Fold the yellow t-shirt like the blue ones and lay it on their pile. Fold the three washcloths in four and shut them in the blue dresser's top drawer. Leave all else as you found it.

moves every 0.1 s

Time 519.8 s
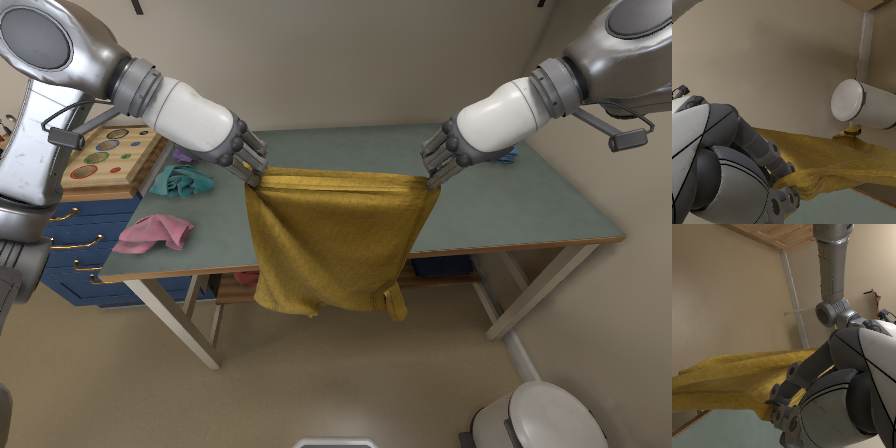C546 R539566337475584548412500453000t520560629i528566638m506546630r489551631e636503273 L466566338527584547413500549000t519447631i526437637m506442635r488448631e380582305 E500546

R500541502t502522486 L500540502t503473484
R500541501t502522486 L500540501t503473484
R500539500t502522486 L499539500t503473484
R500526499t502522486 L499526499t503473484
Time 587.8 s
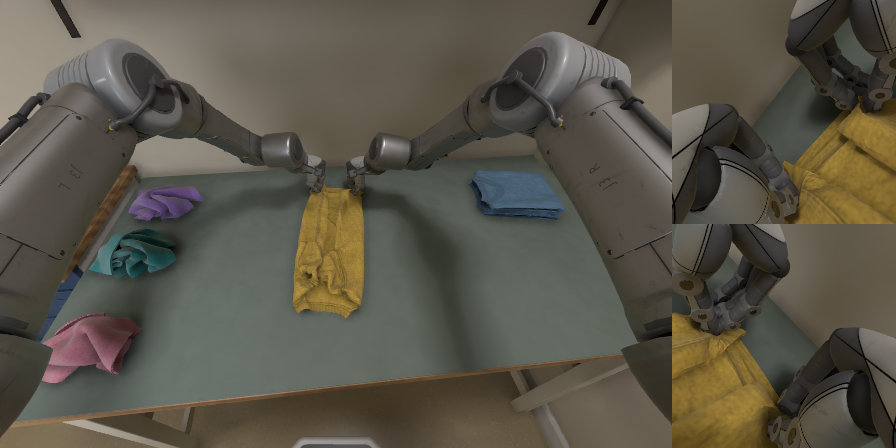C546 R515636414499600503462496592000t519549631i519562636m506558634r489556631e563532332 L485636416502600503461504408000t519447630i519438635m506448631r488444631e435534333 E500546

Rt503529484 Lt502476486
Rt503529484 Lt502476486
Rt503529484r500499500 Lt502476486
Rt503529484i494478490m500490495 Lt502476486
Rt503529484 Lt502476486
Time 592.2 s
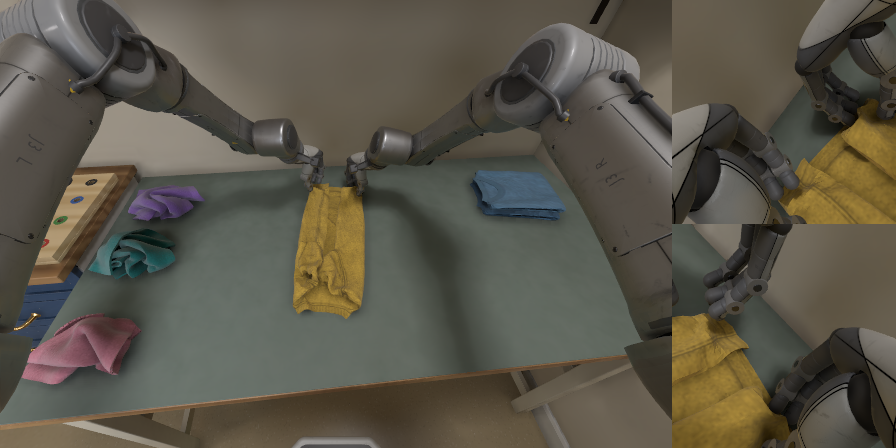C546 R515634414499600503461497592023t515531634i525570635m507570635r489570632e564530331 L484626411502600504461504408023t515469634i525430635m507429635r488429631e434521330 E500546

hold
hold
hold
R503483495501496500500t499497500i500503500m500503500r500503500 L497492496500505500500t499503500i500497500m500497500r500497500
R506469491501491500500 L494486493501509500500
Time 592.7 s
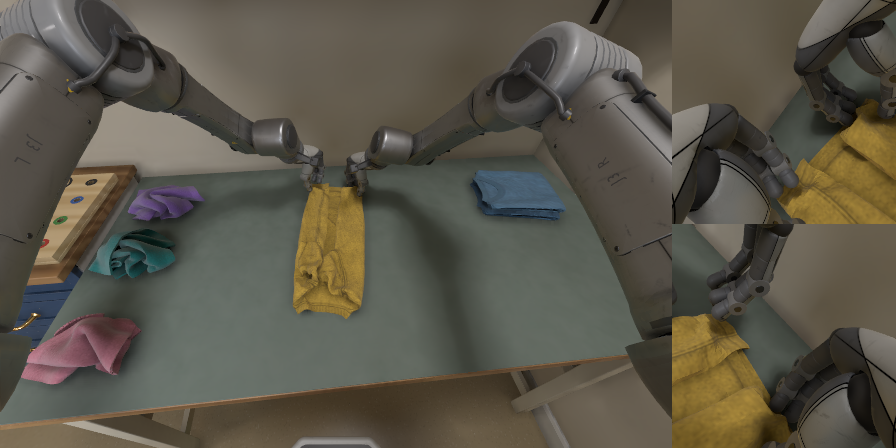C546 R516632414499600503459497591027t515530634i525572635m507572635r489573632e566529330 L484625410502600504458504409027t515471634i525428635m507427635r488427631e432521329 E500546

R506468490502488500500 L493485492501511499500
R505479490502488501500t500498500m500501500r500501500 L495490493501512499500i500499500r500498500
R505490491502486502500i500501500m500501500r500501500 L496495495502514498500i500499500
R505497493502484503500m500501500r500502500 L497498495503516497500t500501500i500499500m500499500
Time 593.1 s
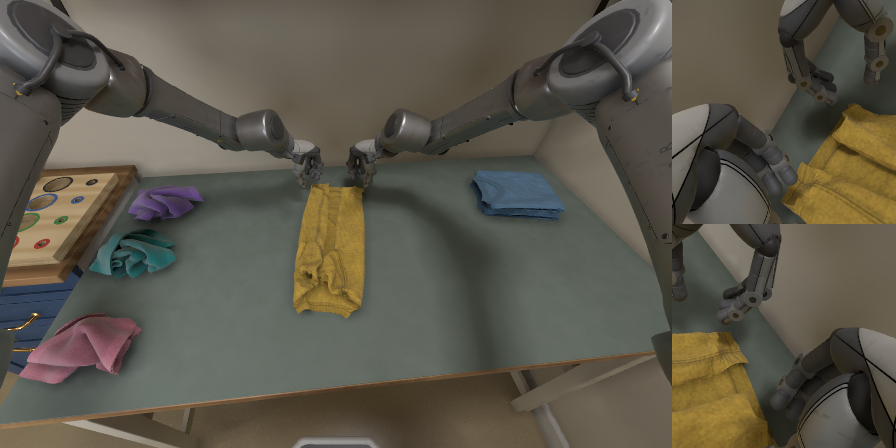C546 R518622411497600506443493582032t515527634i525575635m507575635r489575632e579526329 L482621408504600506443507418032t515473634i525425635m507425635r488424632e418525328 E500546

R505500493503484503500t500499500r500501500 L496499495503516497500
R505499493504484503500t500499500i500501500m500501500r500501500 L496499494504516497500t500501500i500499500r500499500
R505499492504483503500t500499500 L497499493504517497500
R505499493504483504500t500499500i500501500m500501500r500501500 L497500494504517497500t500501500i500499500m500499500
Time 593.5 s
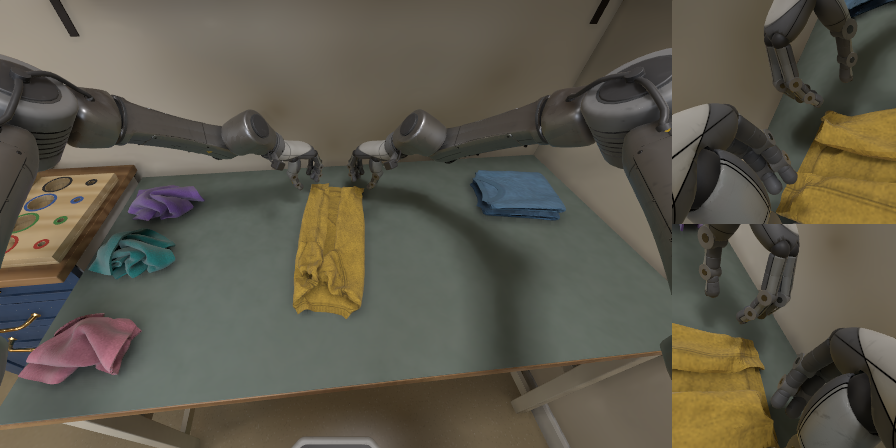C546 R520622408492599510426487566034t514526634i525576635m507576635r489577632e592537326 L480621406509599510425513435034t515474634i525424635m507424635r488423632e405538326 E500546

R504500493503484504500t500499500 L496500495503516496500
R504500493503484503500t500499500i500501500m500501500r500501500 L497501495503516496500t500502500i500499500r500499500
R503500494504484503500t500499500 L497500496504516497500
R503500494504484503500t500499500i500501500m500501500r500501500 L498500496504516497500i500499500m500499500
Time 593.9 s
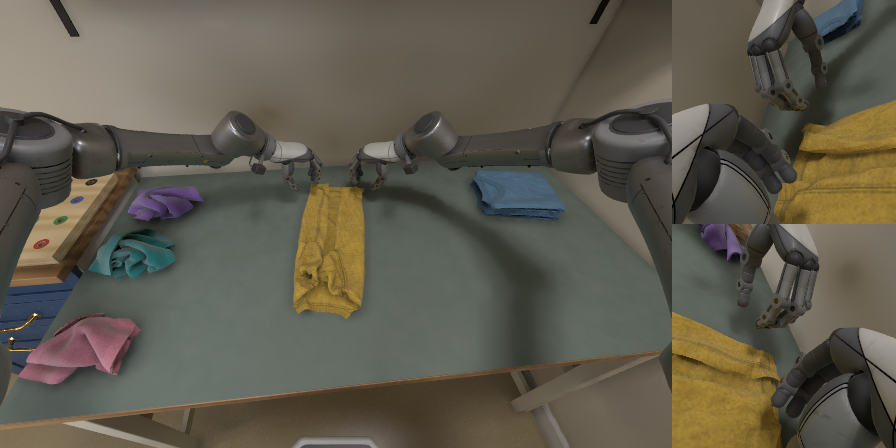C546 R521622406485598513413481545036t514525634i525577635m507577635r489578632e599549324 L479621405516598512412520456036t514476634i525423635m507423635r488422632e399551323 E500546

R503499494504484503500t500499500 L498500496504516497500
R503499494504483503500t500499500i500501500m500501500 L498501496504516497500i500499500r500499500
R502500495503483503500t500499500 L498501496504516497500m500499500
R501500495503484503500t500499500i500501500m500501500r500501500 L499501497503516497500t500501500i500499500
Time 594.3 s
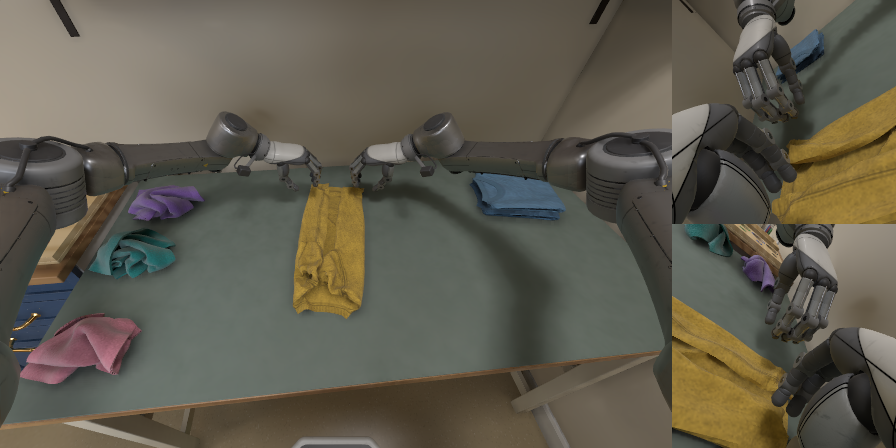C546 R522622404477596513406475521038t514524634i525578635m507578635r489578632e600557323 L478621404523596514406526479038t514476634i525422635m507422635r488421632e399559323 E500546

R500499496503484503500t500499500 L500501497503516497500
R501499496503485503500 L499500498503515497500
R500499497502491502500 L500501498502510499500
L500499498
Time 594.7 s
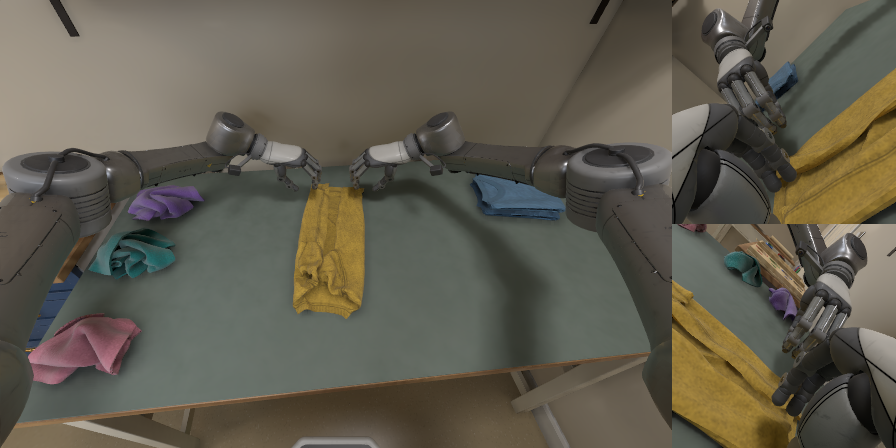C546 R522622403471595512405470501039t514523634i525578635m507578635r489579632e597561324 L478622403530595512405530500039t514477634i525421635m507422635r488421632e404564324 E500546

hold
hold
L500499499
hold
hold
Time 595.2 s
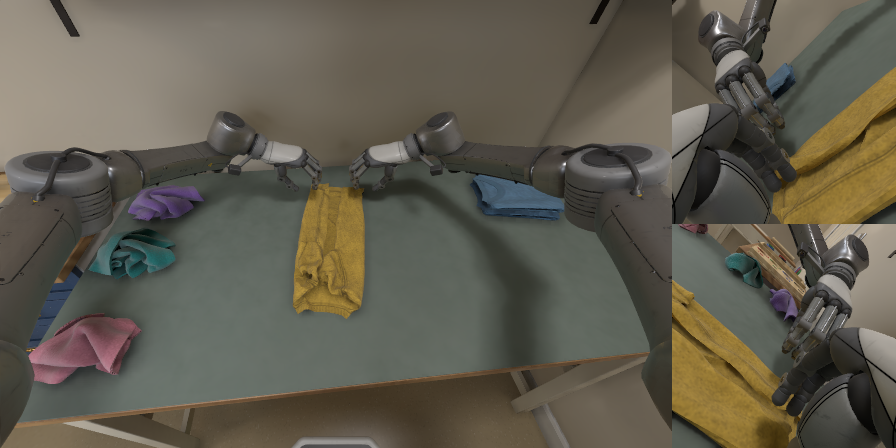C546 R522622403471595512404470501039t514523634i525578635m507578635r489579632e596561324 L478622403529595512404529500039t514477634i525421635m507422635r488421632e404564324 E500546

L501500500
hold
L500499499
hold
hold
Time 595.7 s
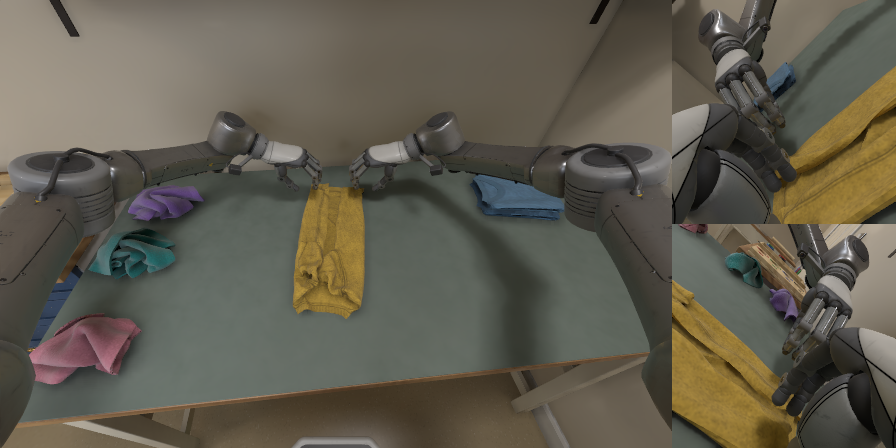C546 R522622403471595512404470501039t514523634i525578635m507578635r489579632e596561324 L479622403529595512404529500039t514477634i525421635m507422635r488421632e404564324 E500546

B503500500
B512500500
B523500500
B530500500
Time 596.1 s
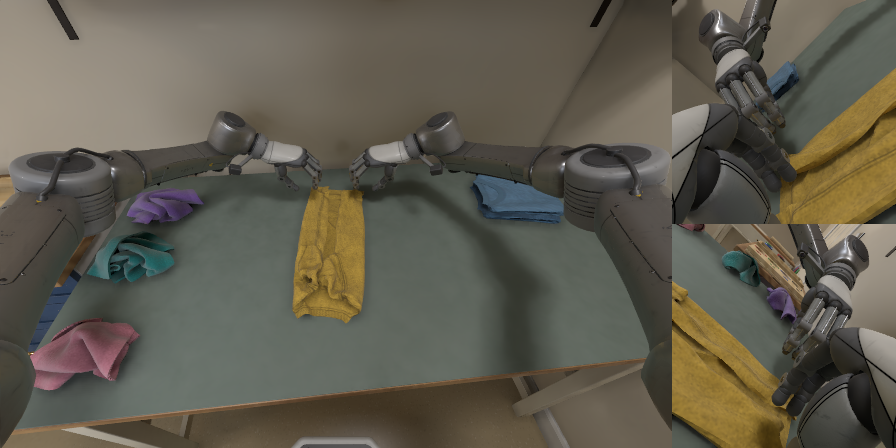C546 R522621404471595513404470501039t514523634i525578635m507578635r489579632e596562326 L479622404529595512404529500039t514477634i525421635m507422635r488421632e405565326 E500546

B531500499
B525500499
B513500500
hold
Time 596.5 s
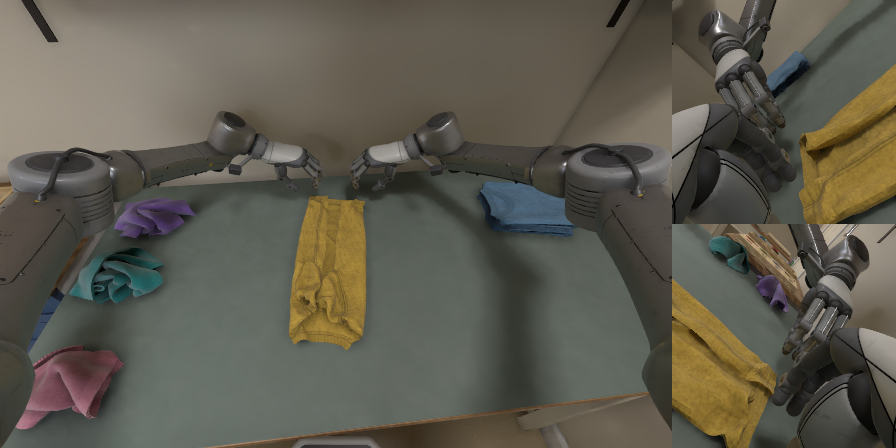C547 R522623402471595512404470501039t514523634i525578635m507578635r489579632e597561322 L479623402529595511404529500039t514477634i525421635m507422635r488421632e404564322 E500546

hold
hold
hold
hold
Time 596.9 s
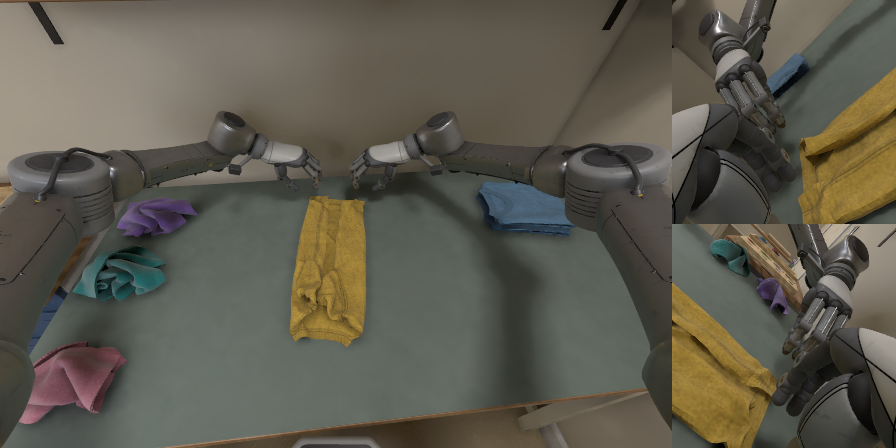C546 R522622403471595513404470501039t514523634i525578635m507578635r489579632e596562325 L479622403529595512404529500039t514477634i525421635m507422635r488421632e405564325 E500546

hold
hold
R498503495500500499500t500499500i500501500m500501500r500501500 L502503497500500501500t500501500i500499500m500499500r500499500
R496509494499499499500t500498500i500502500m500502500r500502500 L504509498499500501500t500502500i500498500m500498500r500498500
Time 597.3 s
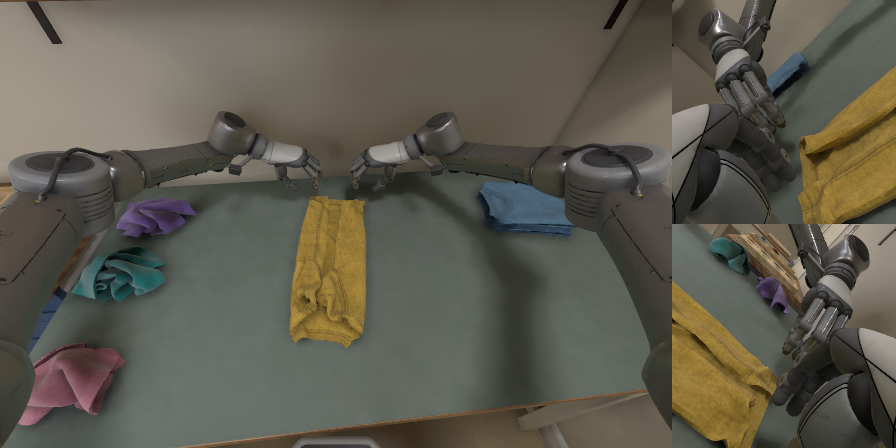C546 R522623402471595512404471501040t514523634i525579635m507579635r489579632e596562324 L479623403529595512404529500039t514477634i525421635m507421635r488421632e405565325 E500546

R495513493498499499500 L506512498498501501500
R496512493498500498500 L506512498498501502500
R496511493499500498500t500499500 L505511498
R496510493499499498500 L505510498499500502500
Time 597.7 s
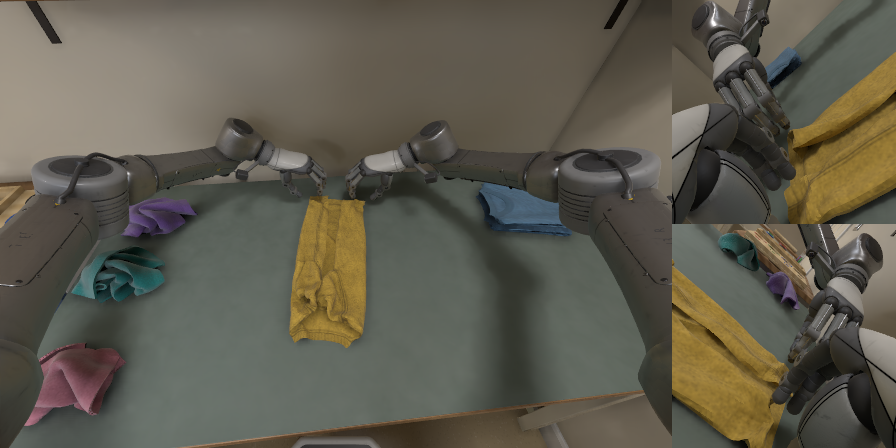C546 R520628400473596510404473501043t514521634i525580635m507580635r489581632e595564324 L481628403527596509404527501043t514478634i525419635m507420635r488419632e409567326 E500546

R495511492499499498500 L505511497499500502500
R496510493499499498500 L505510498499500502500
R498507495499500499500 L503506498
hold
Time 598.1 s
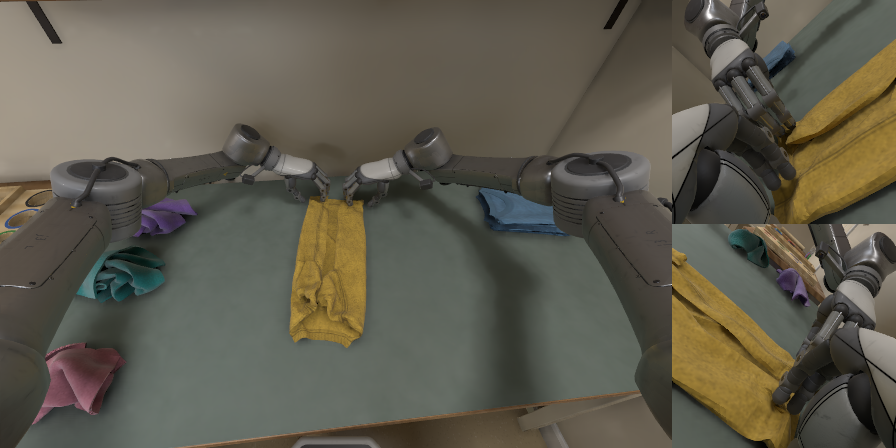C546 R518633398476597508403475500043t514521634i525580635m507580635r489581632e594565324 L483633402525597507403525500043t514478634i525419635m507420635r488419632e412569326 E500546

L499499498500500500500
hold
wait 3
L500498498
hold
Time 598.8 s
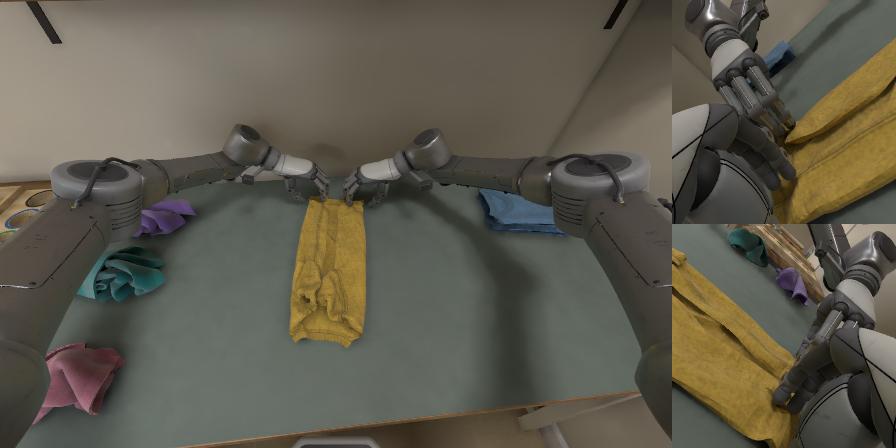C546 R518633398475597508403475501043t514521634i525580635m507580635r489581632e594565324 L483633402525597507403525500043t514478634i525419635m507420635r488419632e412569326 E500546

hold
L500499498
hold
R499499499
R499501499 L500500498
R499502499 L500501499
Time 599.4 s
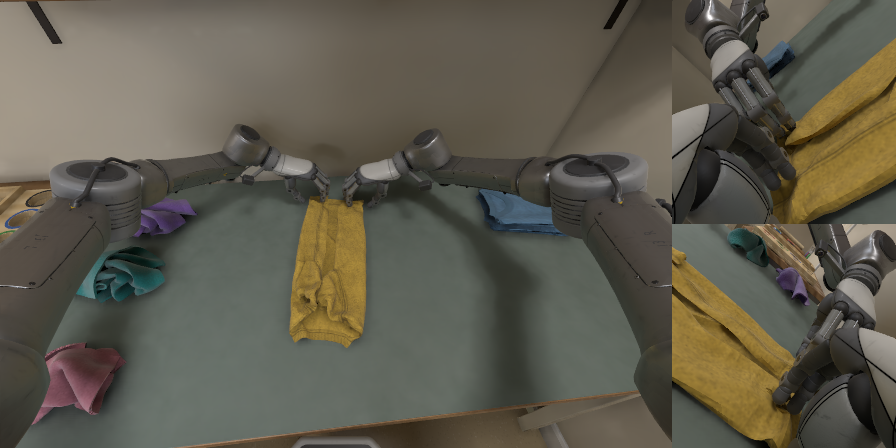C546 R518634398475597508403475501043t514521634i525580635m507580635r489581632e593565325 L483633402525597507403525500043t514478634i525419635m507420635r488419632e412569326 E500546

R499502499 L500501499
R499502499
R500502499 L501500498
R500502499 L501501498
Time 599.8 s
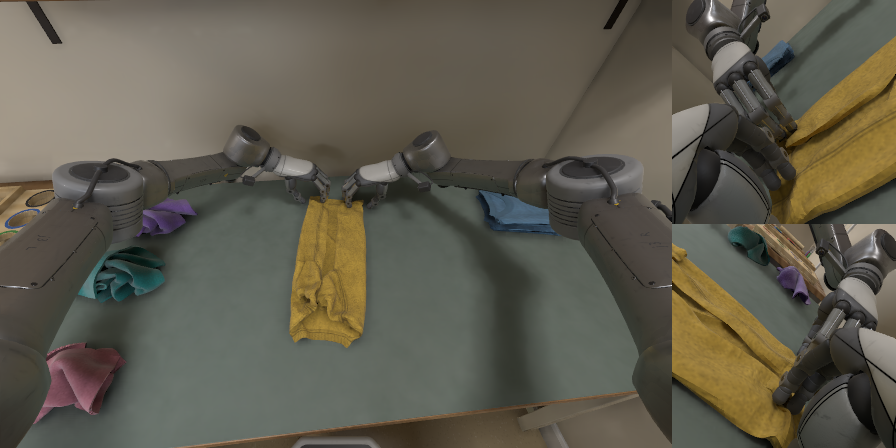C546 R518635398475597508403475501043t514521634i525580635m507580635r489581632e593566325 L483634402525597507403525500043t514478634i525419635m507420635r488419632e412570326 E500546

R499502499 L501502499
L501502499
L501503499
Rr500498500 L501503499t500499500i500501500r500502500
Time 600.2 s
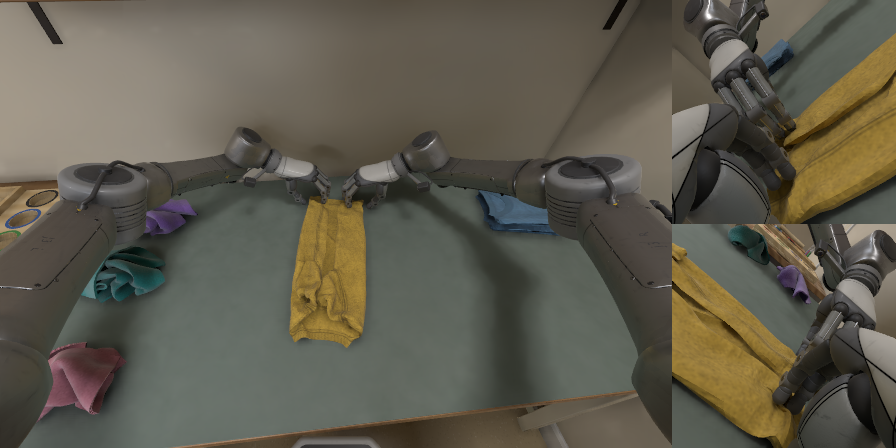C546 R518635398476597508403476501043t514521634i525580635m507580635r489581632e592566325 L483635403525597507403525500042t514478634i525419635m507420635r488419632e413571327 E500546

Rt500507500i500497500m500498500r500494500 L501503499t500493500i499504500m500502500r500505500
Rt501516497i499492499m500495499 Lt501485497i499509498m500504499
R499503498t502525494i499486497m500492498 L500502498t502477494i499513497m500507498r500504500
Rt501520494i499488497m500492498r500496500 L500500498t501481495i499511498m500507499r500504500
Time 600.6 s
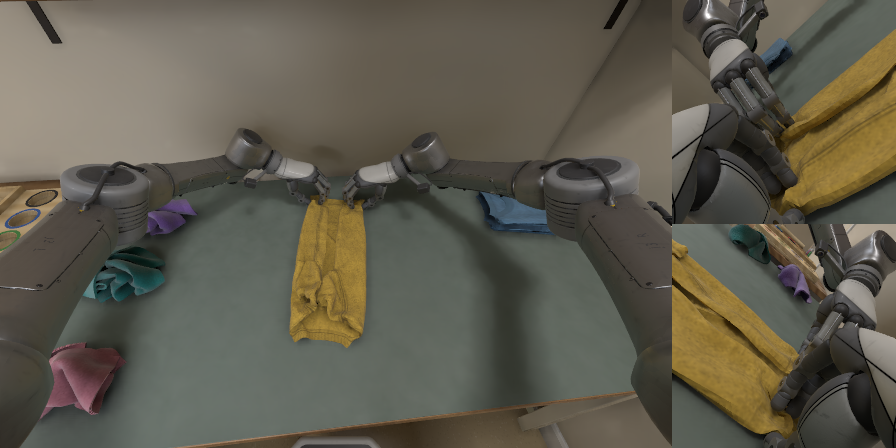C546 R517636398476597507403476501015t517540630i524569633m507574634r489575632e592567325 L483636402524597507403525500016t517460630i524431633m507425634r488425632e414571326 E500546

Rt498488503i501504501m500501501r500502500 L500498498t499496500i500503500m500503500r500504500
R500499498i501509503 L501499498t498505503m500501501r500505500
R500500499t497483504 L501501498t498508503i501498501m500501501r500505500
R500502499t498491502 L501502499t498506502i501498501
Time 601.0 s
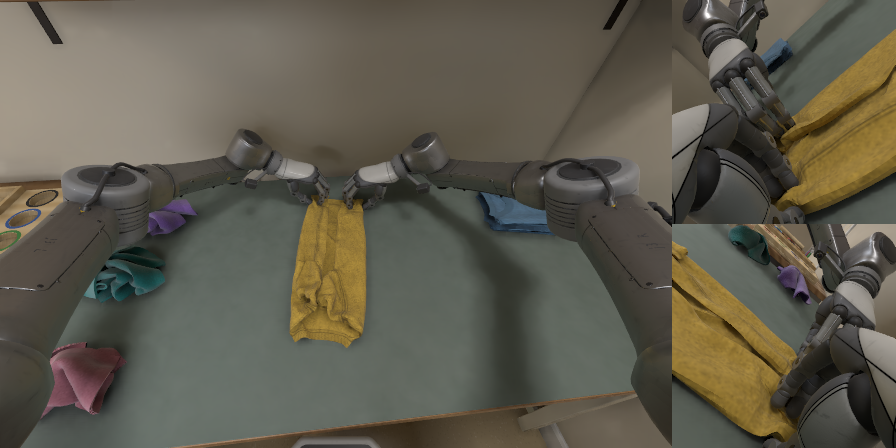C546 R517635398475597508403475501029t516532633i525576636m507576635r489577632e592567325 L484636403525597507403525500017t517462632i524431634m507428635r488431632e414571327 E500546

Rt498490501 L500503499t499504501r500503500
Rt498489502 L500503499t499505502i500499501
Rt498488502
Rt499496501i500498500r500497500 Lt499506502
R501504500t499495501m500498500r500498500 Lt498508502i500498500m500499500r500496500
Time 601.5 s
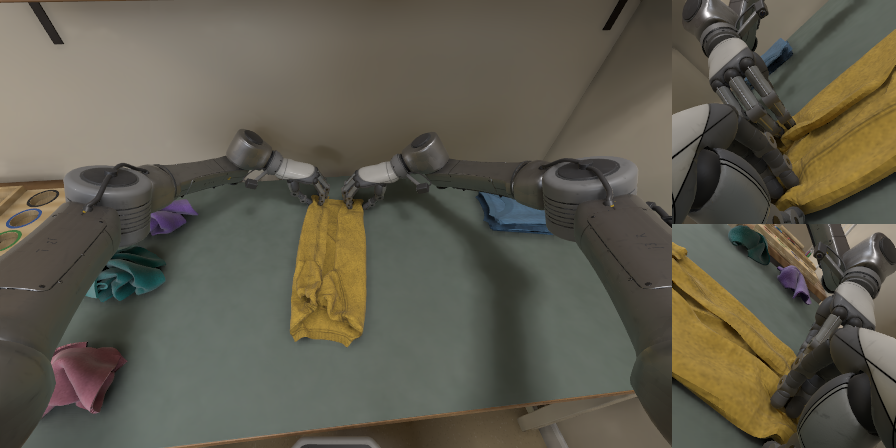C546 R517635398476597508403475501029t515531633i525575636m507576635r489576632e592567325 L484636403525597507403525500017t517462632i525430635m507428635r488433632e415572327 E500546

Rt499494501i500499500 Lt498510502i500496500m500497500r500493500
Rt499493502 Lt498511502i500496500r500492500
Rt498491502 Lt498512502
Lt498514502
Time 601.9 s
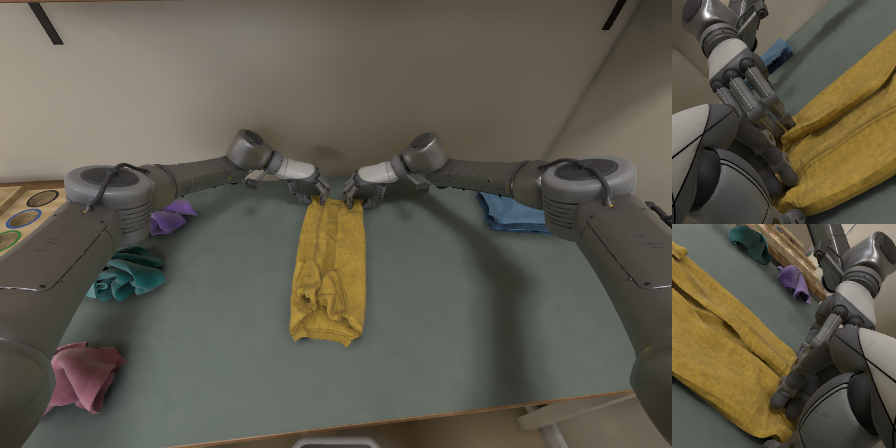C546 R517635399476597508403475501028t515531633i525575636m507574635r489575632e592567326 L484636403525597507403525500022t516464632i525426635m507426635r488425632e415572327 E500546

Rt499496501i500498500r500497500 Li500502500m500502500r500502500
R501503499t500502500i500496499m500498500r500494500 Lt499504502m500501500r500504500
Rt500509498i499492498m500496499 Lt500495500i500505499m500502500r500505500
R500503499t499496501i500499500m500499500r500501500 Lt500488497i499508498m500503499
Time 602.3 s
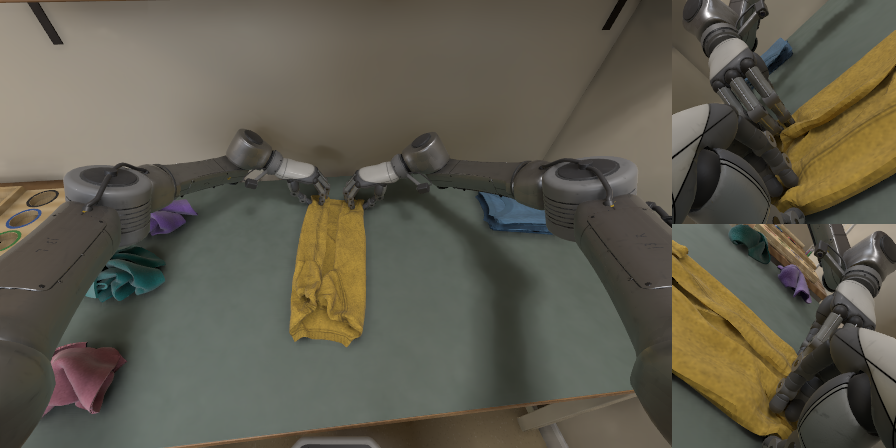C546 R517636398476597508403476501019t516536633i524569634m507572635r489570632e592567325 L484636403525597507403525500017t517462632i525430635m507427635r488429632e414572327 E500546

Rt499496501i500500501m500498500r500501500 Lt502479492i499514496m499507498r500503500
R499502499t499502500i500498500r500498500 L501501498t501482493m499507498r500503500
Rt501513496i499491497m500495498r500495500 Lt499492497i499506498r500503500
Rt501517495i499489497m500494498r500495500 L500501499t498499501i499503500m500501501r500503500
